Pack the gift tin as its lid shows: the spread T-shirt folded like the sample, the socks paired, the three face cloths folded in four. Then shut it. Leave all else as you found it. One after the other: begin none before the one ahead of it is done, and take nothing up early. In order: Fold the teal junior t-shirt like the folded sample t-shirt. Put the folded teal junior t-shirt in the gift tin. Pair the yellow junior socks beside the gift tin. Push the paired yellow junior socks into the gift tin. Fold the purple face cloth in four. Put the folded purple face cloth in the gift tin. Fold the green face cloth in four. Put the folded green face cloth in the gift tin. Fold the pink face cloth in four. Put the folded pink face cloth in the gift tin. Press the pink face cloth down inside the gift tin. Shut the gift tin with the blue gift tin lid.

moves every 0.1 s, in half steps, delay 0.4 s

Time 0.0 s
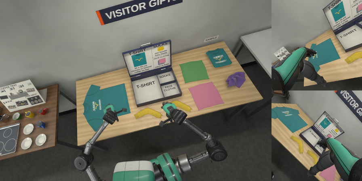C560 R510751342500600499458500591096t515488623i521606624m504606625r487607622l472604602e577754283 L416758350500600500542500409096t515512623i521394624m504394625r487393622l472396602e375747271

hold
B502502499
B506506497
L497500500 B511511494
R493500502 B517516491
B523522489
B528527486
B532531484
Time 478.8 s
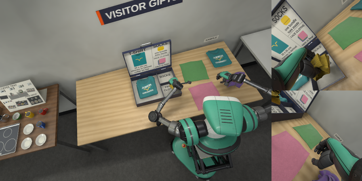C560 R638821440495600507453491588023t515528624i521566625m504566626r487566622l472568609e723792369 L540824439499600504517504401012t515469624i521443625m504441626r487447622l472445609e491820362

hold
hold
hold
hold
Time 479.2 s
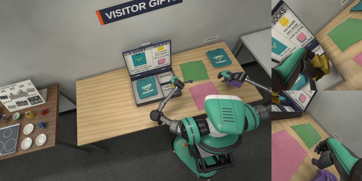C560 R638820440495600508453491588023t515528624i521566625m504566626r487566622l472568609e723792369 L540824439500600504517504401012t515469624i521443625m504441626r487447622l472445609e492820362

L495498506
L493498515
L489500525
L486502533502500501500
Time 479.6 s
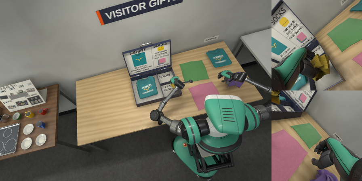C560 R639820441495600508453491588023t515528624i521566625m504566626r487566622l472568609e723792369 L541824439500600504517504401012t515469624i521443625m504441626r487447622l472445609e492820362

L482502537
L479500540
L479500540
L479502540503500500500
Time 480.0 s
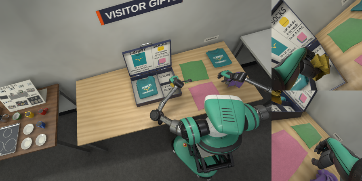C560 R639820441495600508453491588023t515528624i521566625m504566626r487566622l472568609e723792369 L539824443500600504517504401012t515469624i521443625m504441626r487447622l472445609e492819364

L481504539
L481504539
L481504539502500501500
L481504539503500503500
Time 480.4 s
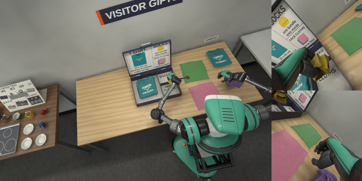C560 R639820441495600508453491588023t515528624i521566625m504566626r487566622l472568609e723792369 L534824451499600504517504401012t515469624i521443625m504441626r487447622l472445609e494818366

L482504537
L483504536503500500500
L483506536
L482508537
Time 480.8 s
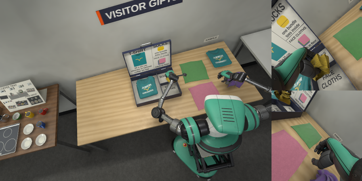C560 R639820441495600508453491588023t515528624i521566625m504566626r487566622l472568609e723792369 L530825460499600505516505401012t515469624i521443625m504441626r487447622l472445609e496818369

L481514539500498500500
L479520540497498500500
L481524539
L485526534500498500500
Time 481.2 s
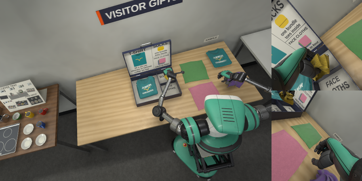C560 R639820441495600508453491588023t515528624i521566625m504566626r487566622l472568609e723792369 L527827468499600506516506402012t515469624i521443625m504441626r487447622l472445609e499817372

L488530524500498500500
L492532516498498499500
L494538508
L496542505
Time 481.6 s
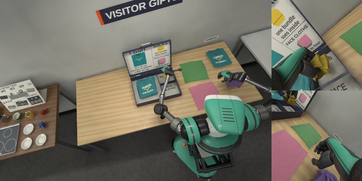C560 R639820441495600508453491588023t515528624i521566625m504566626r487566622l472568609e723792369 L522831476499600504517504402012t515469624i521443625m504441626r487447622l472445609e502816375

L496544502e496512492
L497544500
L497546500
L500544500
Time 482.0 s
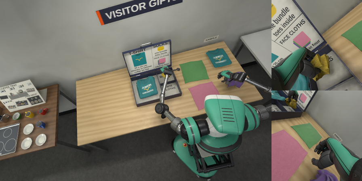C560 R639820441495600508453491588023t515528624i521566625m504566626r487566622l472568609e723792369 L521839479500600503518503402012t515469624i521443625m504441626r487447622l472445609e504818376

L502538501
L502532501
L501524498
L500516497
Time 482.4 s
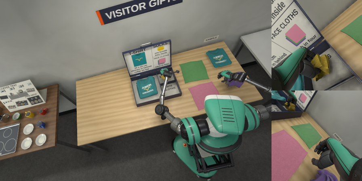C560 R639820441495600508453491588023t515528624i521566625m504566626r487566622l472568609e723792369 L520849479499600503518503402012t515469624i521443625m504441626r487447622l472445609e504821374

L498506499
hold
L500500500
hold
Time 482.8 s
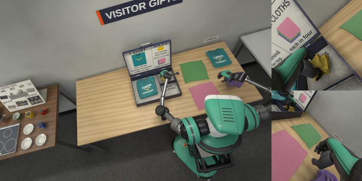C560 R639820441495600508453491588023t515528624i521566625m504566626r487566622l472568609e723792369 L520855479500600503518503402012t515469624i521443625m504441626r487447622l472445609e504823373

Lt500501501i500499501
Lt500507501i500492502m500493501r500491501l499492502
Lt500518501i500480501m500480501r500477502l498479503
Lt500524500i500476500m500475500r500467500l501472501
Lt500520499i500477498r501476499l501476498
Li500485499m500486499
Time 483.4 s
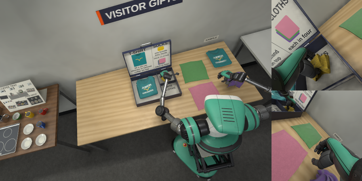C560 R639820441495600508453491588023t515528624i521566625m504566626r487566622l472568609e723792369 L520856479499600503518503402014t515470624i521441626m504441626r487447622l472444609e504823373

Lr500493499l501491497
hold
hold
hold
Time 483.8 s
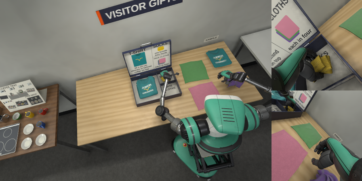C560 R639820441495600508453491588023t515528624i521566625m504566626r487566622l472568609e723792369 L520856479499600503518503402064t515494625i521414626m504416626r487414623l472414610e504823373

hold
hold
hold
hold
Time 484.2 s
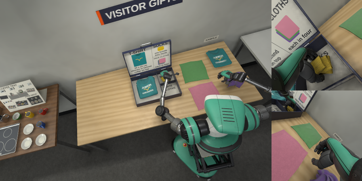C560 R639820441495600508453491588023t515528624i521566625m504566626r487566622l472568609e723792369 L520856479499600503518503402072t515496624i521409626m504410626r487409622l473409609e504823373

hold
hold
hold
L500500500
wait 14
L500492500
L500484500
L501472498
L501466498
L498460499
L500458497
L500458497500502500500
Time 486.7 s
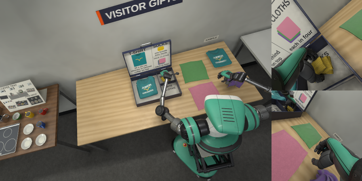C560 R639820441495600508453491588023t515528624i521566625m504566626r487566622l472568609e723792369 L520853479499600503518503402072t515496624i521409626m504410626r487409622l473409609e504823373

L500462497
L498462493499504502500
L497462487499506502500
L495464481500506500500
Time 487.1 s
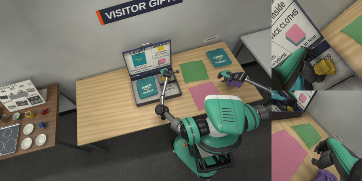C560 R639820441495600508453491588023t515528624i521566625m504566626r487566622l472568609e723792369 L520844479499600504518504402072t515496624i521409626m504410626r487409622l473409609e503820374

L495466475500506500500
L492468470500506500500e474490484
L491470467500508500500
L492472470500506500500
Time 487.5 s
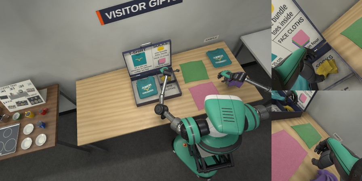C560 R639820441495600508453491588023t515528624i521566625m504566626r487566622l472568609e723792369 L520837477499600503514503401072t515496624i521409626m504410626r487409622l473409609e502817374

L492478472498504499500
L495484478498504499500
L496490483
hold
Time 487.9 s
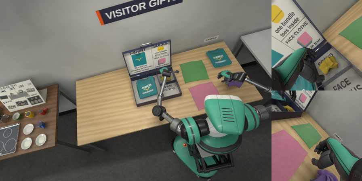C560 R639820441495600508453491588023t515528624i521566625m504566626r487566622l472568609e723792369 L518830470499600504510504401072t515496624i521409626m504410626r487409622l473409609e497816370

L497498497
hold
L500498500
Rt500497500i500503500m500503500r500503500l500503500 L501498498t500495501i500502500m500503500r500502500l500503501
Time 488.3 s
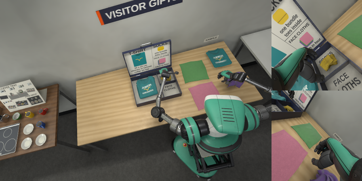C560 R639820441495600508453491588023t515528624i521566625m504566626r487566622l472568609e723792369 L517828467499600503508503400072t515496624i521409626m504410626r487409622l473409609e495816368

R494498501t500492500i500508500m500509500r500509500l500509500 L506496492t500489501i500508500m500508500r500508500l500508501
R487498503t500492500i500508500 L512494486500502500500t500487500i500511500m500512500r500511500l500511500
R479496506 L521492478t500490500i500511500m500512500r500512500
R475496508498502499500 L529490472500502500500t500500499i500501500m500501500r500506500l499502498
R471496510 L534486466500502500500t501489498i499506499m500503499r500505500l499502499
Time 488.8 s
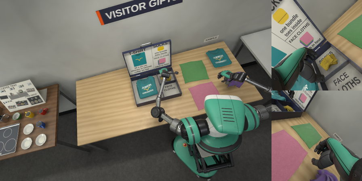C560 R639820441495600508453491588026t515526624i521567625m504567626r487568622l472570609e723792370 L517828467500600503508503400068t515494625i521411626m504411626r487410622l473412609e494816368

R467496512 L534484463500502500500t500498500i500504500m500503500
R464496509498500499500 L536486460500504500500t500499500i500502500m500502500l500502500
R464494509 L536486460t500489498i500507499m500505499
R465494510 L538486461500502500500t500501500i500501500m500501500
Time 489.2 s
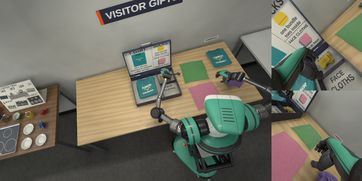C560 R634820442495600507454492588040t515520624i521574626m504574626r487575622l472577609e720797378 L522826462499600503507504400048t515484624i521420626m504421626r487423622l473421609e493817366

R465496510498502499500 L538484461500502500500t500494499i500505499m500503499
R465496510 L538484461500504500500t500507501i500498500m500499500
R464496509 L536484460
R465494510500500500500 L536486460500504500500t500505501i500497501m500499501
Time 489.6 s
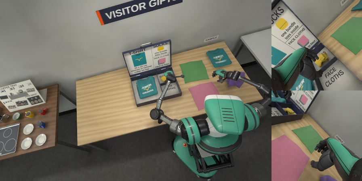C560 R627819444496600506454493589040t515519624i521574626m504574626r487575622l472577609e713802387 L530823454499600504505504400033t515475623i521428625m504426625r487425622l472423609e492817364

R467496509 L536486463
R470496508498502499500 L533488467e499494502
R475496508 L526488472498502499500
R482496506 L518490478
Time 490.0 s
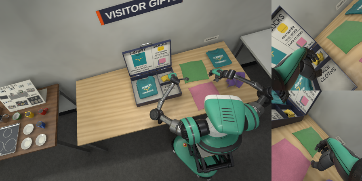C560 R619818446497600505455494589040t515519624i521574626m504574626r487575622l472577609e706805395 L538820445499600505503505400039t515480624i521427625m504426625r487425622l472423609e492818364

R487498503 L516494484500502500500
R493498502 L509496492
hold
hold
